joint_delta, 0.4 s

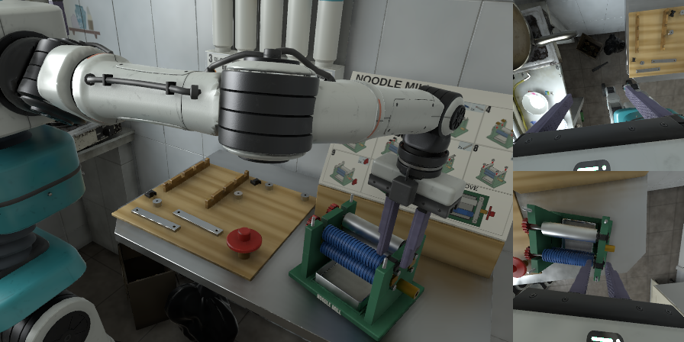R joints 50 98 -63 77 -81 79 -3, 301 -674 157, 0 1 -100, -31 -95 -1, 33. L joints 132 55 -95 116 -55 105 -115, 331 230 406, 0 0 -100, 0 -100 0, 128. Torso joints 401. Base. Camera -250 -695 578, 77 42 -47, 49 -87 2

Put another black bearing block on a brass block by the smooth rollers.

R521474572564464580501500 L500500500499500500499500 B500500500
